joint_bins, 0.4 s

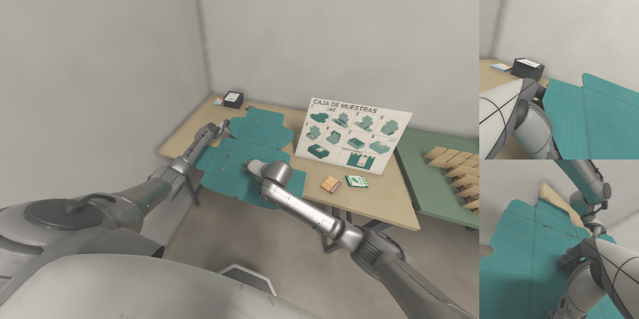R joints 37 17 -65 102 18 -59 17, 559 109 798, 22 0 -97, 46 88 11, 93, tips 10 -2 135, 25 104 136, 6 110 134, -11 109 131. L joints 34 24 -5 58 76 -28 8, 840 290 821, 42 -76 -50, -91 -37 -20, 104, tips 9 10 133, 25 -112 135, 7 -113 135, -11 -113 131. Torso joints 743. Base. Camera 127 27 1438, 61 22 -76, 33 -94 0

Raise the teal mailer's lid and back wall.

143 128 136 117 183 120 122 215 128 122 127 128 131 128 128 128 128 128 128 128 126 133 126 140 124 118 141 255 128 128 128 128 128 128 128 128 128 128 128 128 128 128 128 128
